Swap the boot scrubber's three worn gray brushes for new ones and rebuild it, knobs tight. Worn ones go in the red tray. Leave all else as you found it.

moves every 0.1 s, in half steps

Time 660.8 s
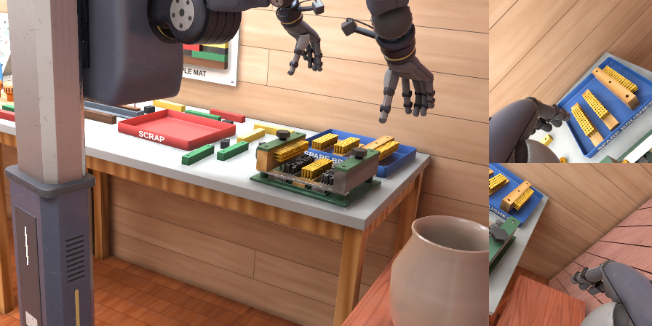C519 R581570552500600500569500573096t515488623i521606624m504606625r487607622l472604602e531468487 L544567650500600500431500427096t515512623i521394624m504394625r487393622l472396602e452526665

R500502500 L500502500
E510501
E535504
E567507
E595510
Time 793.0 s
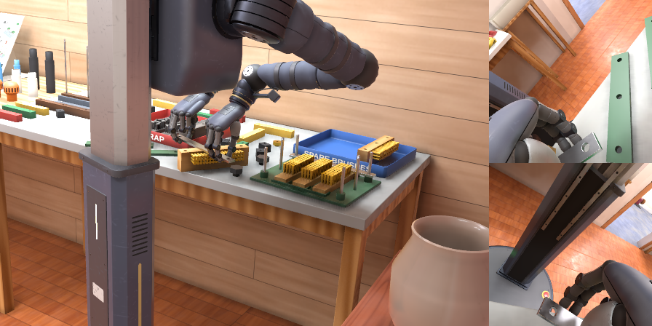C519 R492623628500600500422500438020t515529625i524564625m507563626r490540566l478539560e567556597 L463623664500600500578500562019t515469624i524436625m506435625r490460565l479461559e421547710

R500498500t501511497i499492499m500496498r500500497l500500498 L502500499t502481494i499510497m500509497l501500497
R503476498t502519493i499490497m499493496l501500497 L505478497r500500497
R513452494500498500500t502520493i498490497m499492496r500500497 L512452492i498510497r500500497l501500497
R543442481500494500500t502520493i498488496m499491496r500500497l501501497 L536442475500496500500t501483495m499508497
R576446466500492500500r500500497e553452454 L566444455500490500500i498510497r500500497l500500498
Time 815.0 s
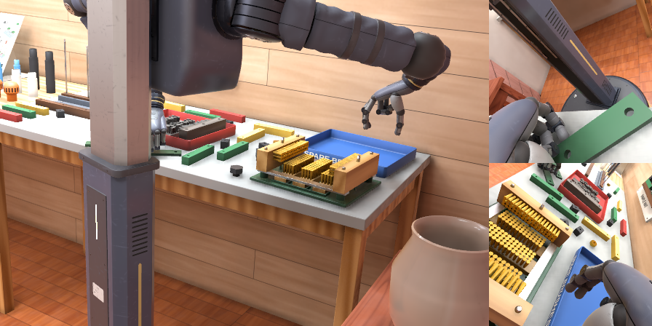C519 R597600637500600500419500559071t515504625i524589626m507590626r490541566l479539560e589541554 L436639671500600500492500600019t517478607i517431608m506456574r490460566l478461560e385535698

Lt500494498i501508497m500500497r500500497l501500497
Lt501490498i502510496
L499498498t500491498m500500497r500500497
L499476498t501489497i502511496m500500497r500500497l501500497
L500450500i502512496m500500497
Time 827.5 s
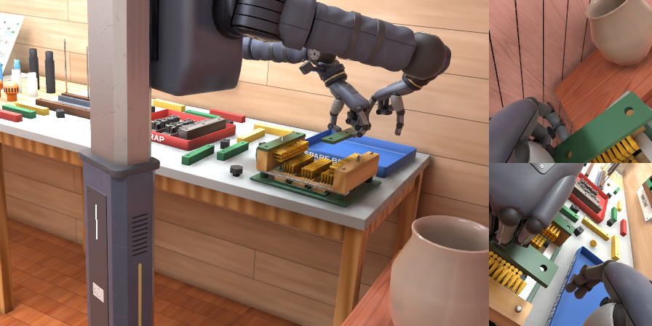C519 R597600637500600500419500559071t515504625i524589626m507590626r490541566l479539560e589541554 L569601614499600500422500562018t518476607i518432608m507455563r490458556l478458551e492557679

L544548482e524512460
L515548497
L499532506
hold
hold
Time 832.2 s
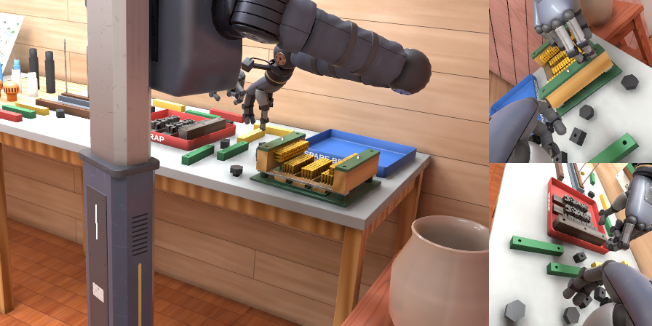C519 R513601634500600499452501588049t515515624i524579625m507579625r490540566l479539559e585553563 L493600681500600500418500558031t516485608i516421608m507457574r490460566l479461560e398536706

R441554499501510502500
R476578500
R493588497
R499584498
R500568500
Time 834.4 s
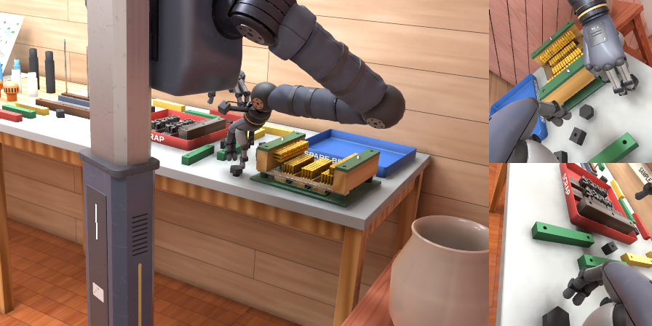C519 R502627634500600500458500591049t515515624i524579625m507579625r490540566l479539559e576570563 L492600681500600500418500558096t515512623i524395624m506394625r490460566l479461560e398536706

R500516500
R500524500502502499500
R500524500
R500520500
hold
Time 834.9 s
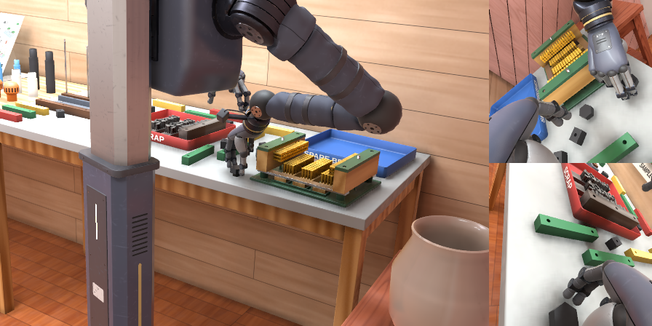C519 R502632634500600500459500591049t515515624i524579625m507579625r490540566l479539559e574573562 L492600681500600500418500558096t515512623i524395624m506394625r490460566l479461560e398536706

hold
hold
R500502500
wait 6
R500504500498500501500t500506500i500494500m500494500 Lt500489501i500511501m500506500
Rt500512500i500488500m500488500 Lt500483501i500517501m500513500
R500504500t500512500i500488500m500488500 Lt500484501i500516501
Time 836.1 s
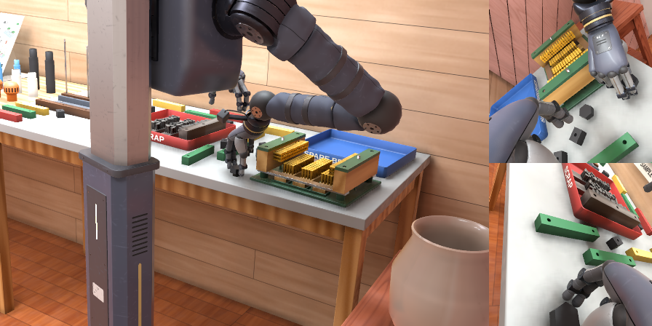C519 R502633634500600500459500591044t515517624i524576625m507576625r490540566l479539559e574573562 L492600681500600500418500558093t515507624i524400625m506397625r490460566l479461560e398536706

Rt500504500i500499500m500496500 Lt500486500i500514500m500512500
Rt500505499i500498499m500498499r500500499 Lt500488500i500507500m500512500
R500498500t501513496i499495498m499495497r500500497l500500498 Lt500494500i500506500m500512500
R500476500t501519495i499490498m499491497l501500497 Lt500495500i500505500m500510500
R500450500r500500497 Lt500497500m500505500
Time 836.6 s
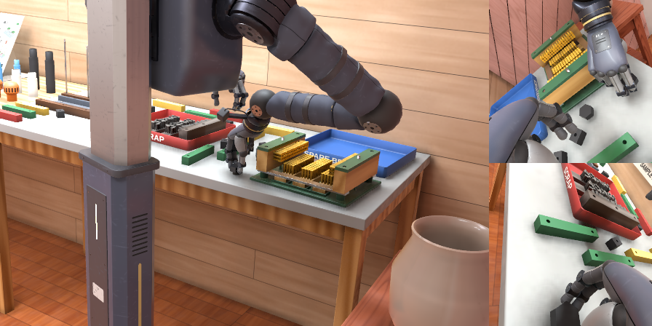C519 R502630634500600500459500591029t515526624i524569625m506569625r490540564l479539558e575572562 L493600681500600500418500558055t515488624i524419625m506418625r490460566l479461560e398536706

R500432500i499490498m500490497r500500497l501501497 Lt500498500i500501500m500501500
R500422500t502518495i499490498e520462523 Lt500491499i500504500m500503499r500500498l500500499
R500418500r500500497l500500498e521456527 Lt500497500i500502500m500502500r499500500l501500500
R507422496498496501500r500500497l500500498 L502504499500496500500t500490499i500506500m500506499r500500498l500500498
R535434488497476499500 L515514487500480500500t500504501i500499501m500499501r500500501l500500501
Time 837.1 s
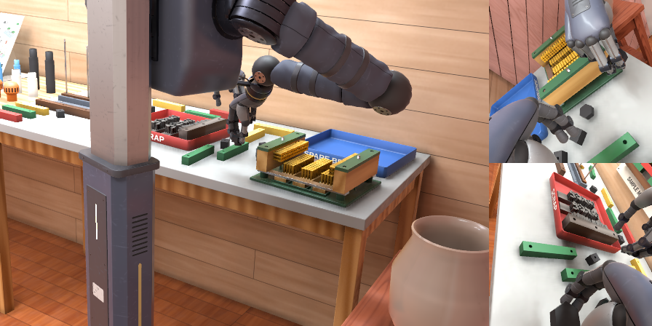C519 R502609634500600500458500591028t515526624i524568625m506568625r491540560l479540554e580562567 L493601681500600500418500557043t515481624i524423625m506423625r490460565l479461559e398536706

R563452479499456498500r500501497l500501498 L533524473501462502500i500498500
R576476477500450500500e549390448 L545530467501450502500
R581496477499450503500e533406449 L549532462500444500500m500499500e539562500
R580504479498450501500r499501499l500501499e519434453 L549534462499442498500e541590489
R579506481500448500500 L550534464502440499500e551604480
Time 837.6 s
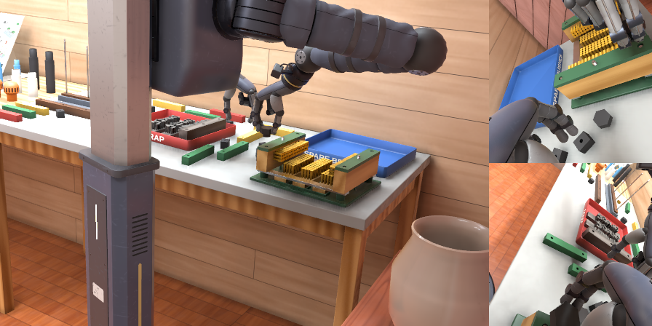C519 R522603628501600499423501564028t515526624i524568625m506568625r490541557l479541552e590538554 L504608672499600499401499515049t515485625i524422625m506421625r490460566l478461560e407550706

R579506478500448500500 L553534464502438499500
R584506474500446500500t501518495r500501499l500501499e501488477 L555538463502436499500
R596508471500436500500e501494487 L557554459502432499500
R608508468498426501500e501500497 L554566461500436500500
R613508467498422501500e500502510 L534564475500460500500
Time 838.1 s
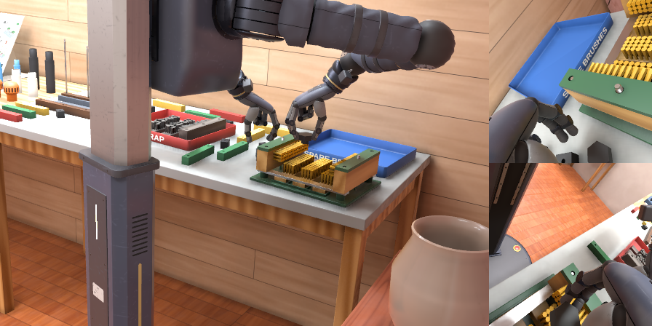C519 R544604621501600500402501518028t515526624i524568625m506568625r490542556l478542551e591535548 L517619662500600499408500461049t515485625i524421625m506421625r490460566l478461560e427578694

R613508467500424500500e500496522 L512550489503484501500
R607506469500426500500e501490526 L501528497503494501500
R596506471499432498500 L497510499
R576506477498448497500
R552506484498464497500
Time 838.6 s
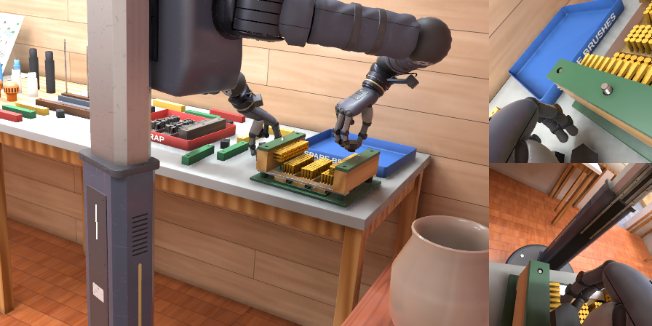C519 R574605612499600501413500451028t515526624i524568625m506568625r490542556l478542551e591534553 L520627660500600500414500449049t515485625i524421625m506421625r490460566l478461560e430583690

R524504493
R506504498
R500502500499498498500
hold
R500502500
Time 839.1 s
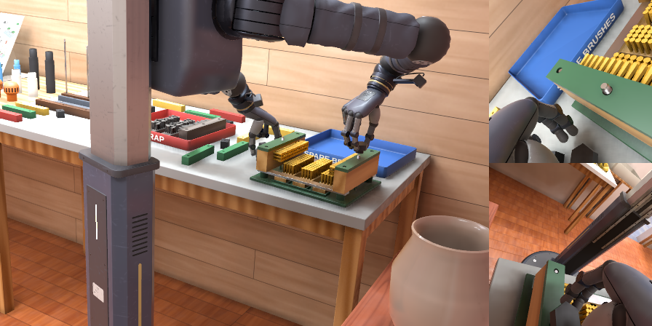C519 R577605611500600500418500443028t515526624i524568625m506568625r490542556l478542551e591533555 L520627659500600500414500449049t515485625i524421625m506421625r490460566l478461560e430583690

L500506500500502500500
L501514502500504500500
L499522503499506498500
L498526501
L500522500500502500500
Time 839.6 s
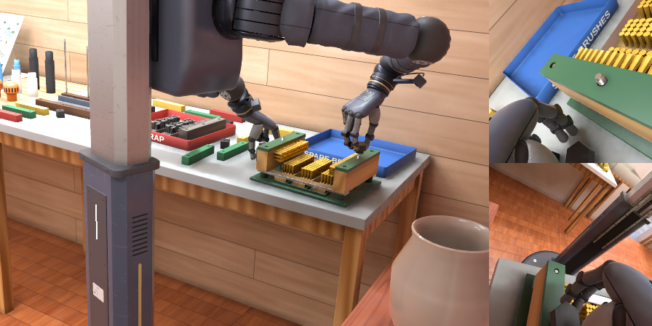C519 R577605611500600500417500444028t515526624i524568625m506568625r490542556l478542551e591533555 L520631660501600500412500452049t515485625i524421625m506421625r490460566l478461560e428583690

L502512499
L500506500
hold
hold
L499502498t500494500i500505500m500505500
L499504498t500487500i500512500m500512500
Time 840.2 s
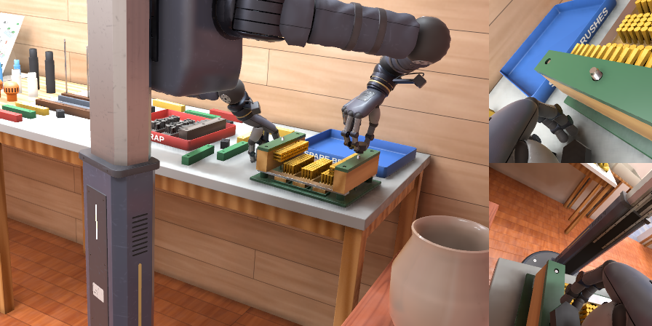C519 R577605611501600500417500444028t515526624i524568625m506568625r490542556l478542551e591533555 L520633660500600500412500452049t515485625i524421625m506421625r490460566l478461560e428583689

Lm500512500
Lt500498499i500502500m500502499
Lt500494498i500502499m500502498r500500499l501500499
L500498500t501485496i499505499m500505498r500500497l501500497
L500480500t501480495i499509498m500509498
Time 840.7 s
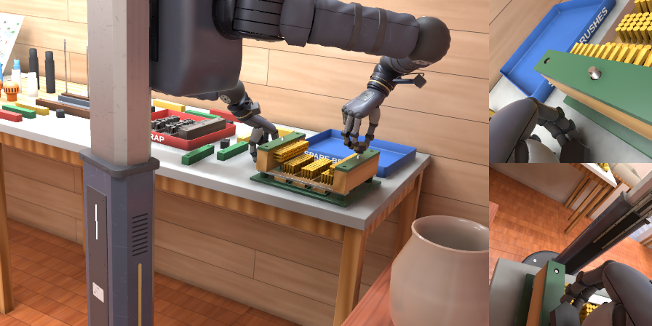C519 R577605611500600500417500444028t515526624i524568625m506568625r490542556l478542551e591533555 L520633660500600500412500452029t515475624i524430625m506430624r490460565l479461559e428583689

L500458500i499509498r500500497l501500497
L500440500i499510498m499510497r500500497l501500497
L503428498500494500500t502482495r500500497e526484516
L508420487499482503500m499510497r500500497l500500498
L516418477499470503500r500500497l500500498
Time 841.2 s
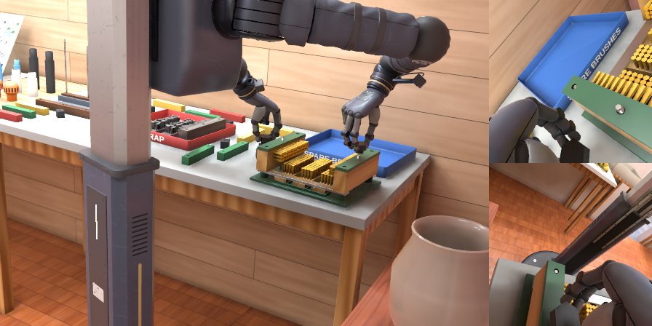C519 R577605611501600500417500444028t515526624i524568625m506568625r490542556l478542551e591533555 L521615658500600499415500447028t515474624i524431625m506431625r490460560l479461555e434581692

L522440468500458500500
L527464462500448500500r500499498l500499498e599530447
L530478458498450501500e615480485
L524490464500464500500e620402549
L513500487503474501500r499499499l500499499e598380562
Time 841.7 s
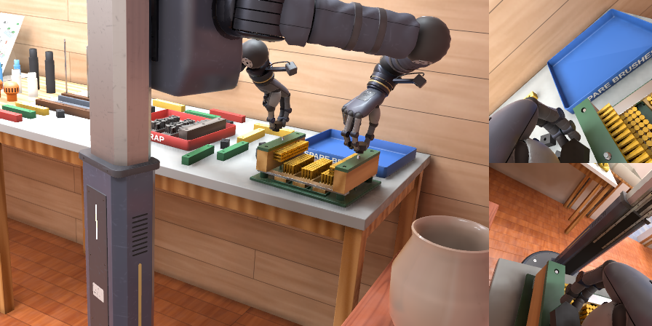C519 R577605610501600500417500444028t515526624i524568625m506568625r490542556l478542551e591533555 L528604648501600499443500418028t515474624i524431625m506431625r491459558l479460552e463576689

L506506498501478502500e567412532
Rt502518495i499490497m500492497r500501500 L506504491498480501500e554438509
L507502486498480501500r500499499l500499499e552446499
L510502486499482503500e549452494
L512502485501480502500e548456489
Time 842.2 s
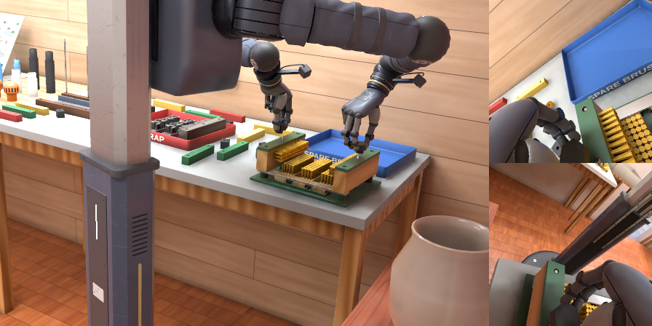C519 R577605611501600500417500444028t515525624i524568625m507568625r490543556l478542551e591533555 L530605646500600500460500408028t515474624i524431625m506431625r490458557l478458551e478557692

L512502485500476500500t501482495r500499499e551456482
L510502486500478500500e541468482
Le519486489
hold
hold
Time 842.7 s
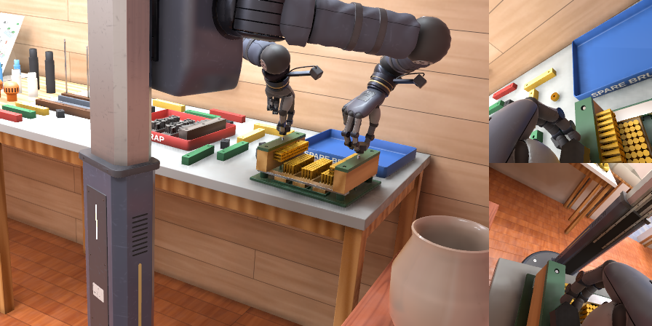C519 R577605610500600500417500444028t515525624i524568625m507568625r490543556l478542551e591533555 L532605643500600500473500404028t515474624i524431625m506431625r490457556l478458551e486551688

hold
R498508501497500499500 L499508498499500496500e501494502
R499514503 L501514497500500493500e502490503
R499518503497500499500 L500516500e504490499
R500516500500504500500 L500516500502504499500e506488501
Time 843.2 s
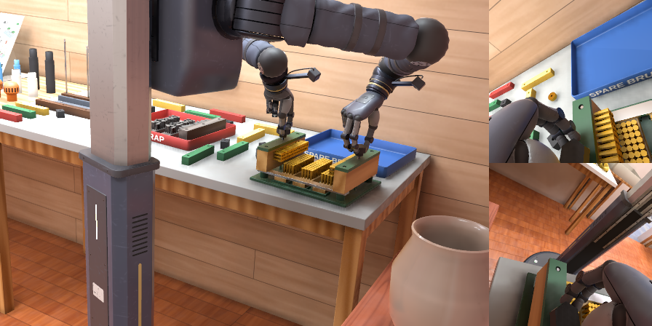C519 R577607611501600498417500444028t515525624i524568625m507568625r490543556l478542551e590534556 L532607643503600500473501404028t515474624i524431625m506431625r490457556l478458551e487549689

R500510500503522501500 L500510500499522503500e498478511
R500506500503546501500 L500506500498546508500e487468523
R500506500503568501500 L500506500499568506500
R500506500501582502500e501498434 L500506500499582503500
R500506500500590500500 L500506500498590501500
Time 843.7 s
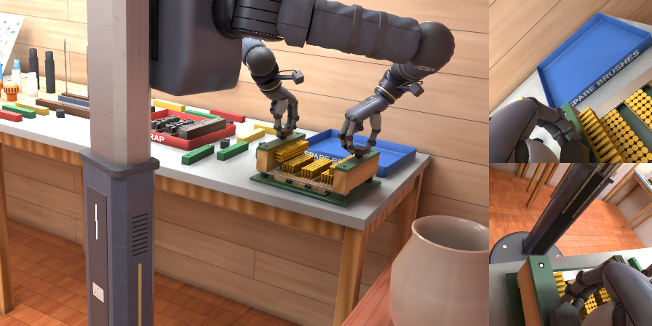C519 R577608611500600500401500488028t515525624i524568625m507568625r490543556l478542551e591535546 L532608643500600500432500427028t515474624i524431625m506431625r490457556l478458551e482540696

R500506500500592500500 L500506500498592501500
R500506500501590502500 L500506500500590500500
R500506500501590502500e486490422 L500506500500590500500e446448534
R500506500500592500500 L498506501498590501500
R500506500500584500500e487492456 L498506501498584501500e476436514
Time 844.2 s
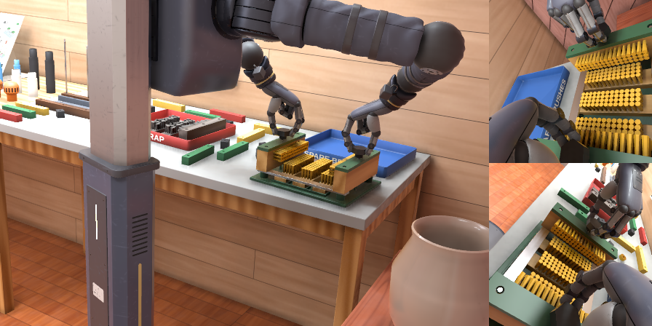C519 R578608611500600499426501567028t515525624i524567625m507568625r490543556l478542551e587533525 L532608643499600500400499503028t515474624i524431625m506432625r490457556l478458551e468527707

R500504500503552501500t504519495m499492498 L500504500499552498500
R500504500503520501500 L500504500499520498500
hold
hold
Rt502515497i499493499m500495499 L500504500t500486496i499507498m500507497
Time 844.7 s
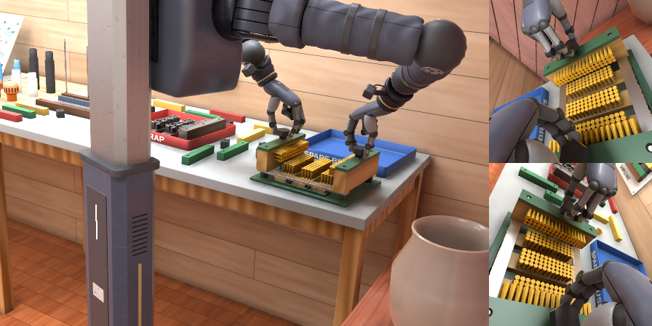C519 R578608611500600500444500583028t516525624i524567625m506568625r490543556l478542551e586532520 L532608643500600500404500527028t515474624i524431625m506432625r490457556l478458551e467521707

R500504500t501505499i500498499m500498499 Lt500495499i500502499m500502499
Rt500499500i500501500m500501500 Lt500501500i500499500m500499500
R498506501t500498500i500502500m500502500 Lt500502500i500498500m500498500
R494504506t500497500i500503500m500503500 L508502497t500503500i500497500m500497500
R491500511t500496500i500504500m500504500 L515500494t500504500i500496500m500496500
R491500511t500494500i500507500m500507500r500498504l501498502 L517500496t500507500i500494500m500494500r500500503l500501504
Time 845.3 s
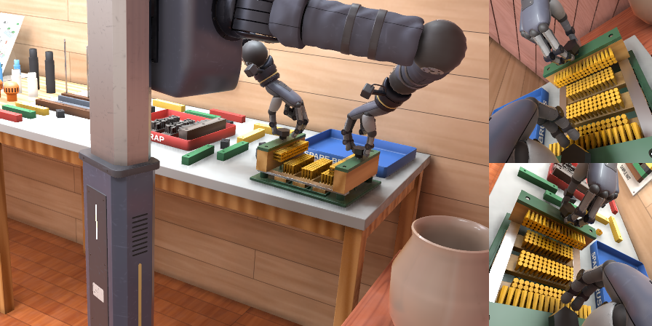C519 R576608612500600500444500583041t515516625i524572625m507572625r490543556l478542551e586532521 L534608642500600500404500527041t515483625i524427625m506427625r490457556l478458551e468521707

R491502508r500499503l500499503 L514502500t500504500r500501504l500501503
R486502505500496500500r500498507l500499504 L513502508500496500500m500496500r500502507l501502506
R478502500500492500500i500502500r500500504l500499503 L516500516500492500500r500501504l500501503
R470502501500490500500t501504499m500501500r500499503l501497504 L524500518500490500500r500500504l500500503
R467502508500488500500t502507499r500500502l501498503 L530502516500488500500t499494499r500500502l500500502
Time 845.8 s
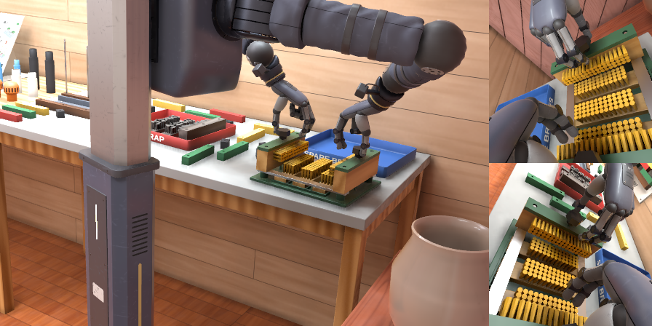C519 R572608613500600500440500580054t514508624i524577625m507577625r490541562l478540556e587532522 L537608645499600500403499522054t515492625i524423625m506423625r490459562l478460557e470521706

R471502517501486502500t502510499l501499504 L533502506500486500500t500490499r500500502e520500491
R479502526501484502500t500513500r500500502l500500502 L533502495500484500500t502487499r500500502e527504486
R494502531500484500500t497513500r500500502 L526502482499486498500t505486499r500500502l501500501e525514488
R510502529502486499500t494510500l500501501 L516502470499486498500t508487500e526518485
R523500523502486499500t492504500r500499501 L502502467500484500500t511492500r500501501e523516487
